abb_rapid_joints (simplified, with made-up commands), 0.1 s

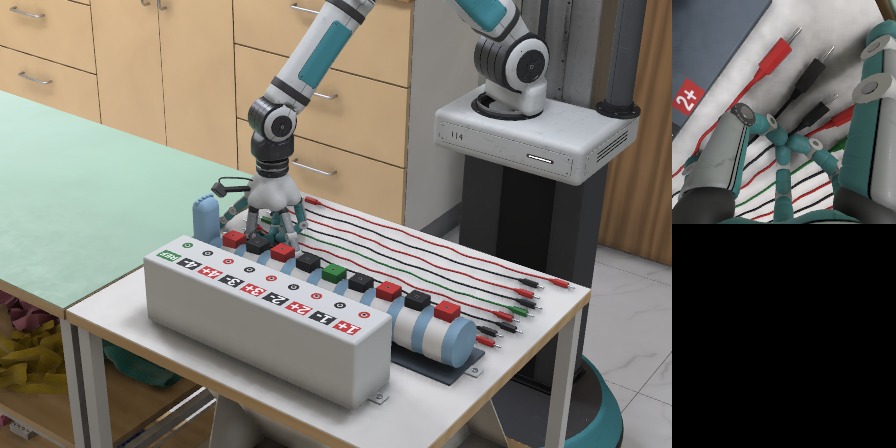R joints 24 37 104 0 39 164, 545 -216 -5, 1 0 -100, -99 15 -1, 5, tips 0 -8 126, 111 -36 131, 8 8 127, -8 9 128, -112 -36 130. Torso joints 608. Base. Camera 1972 957 1006, -72 -52 -46, -59 81 1
MoveAbsJ [24.2,36.8,103.9,0.3,38.5,164.3], v10, fine, tool0;
g_MoveTo 4.6;
Set_thumb [0.0,-7.7,126.2];
Set_index [111.3,-36.0,130.6];
Set_middle [7.9,7.7,127.5];
Set_ring [-8.0,9.2,127.9];
Set_little [-112.0,-36.3,129.9];
Set_torso [608.0];
Set_base [0.0,0.0,0.0];

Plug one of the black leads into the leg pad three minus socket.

MoveAbsJ [24.0,37.2,103.6,0.0,38.8,164.6], v30, fine, tool0;
g_MoveTo 21.8;
Set_thumb [0.0,-19.8,134.6];
Set_index [113.2,-37.0,128.7];
Set_middle [10.9,16.3,135.0];
Set_ring [-11.0,15.7,134.4];
Set_little [-113.0,-36.3,128.9];
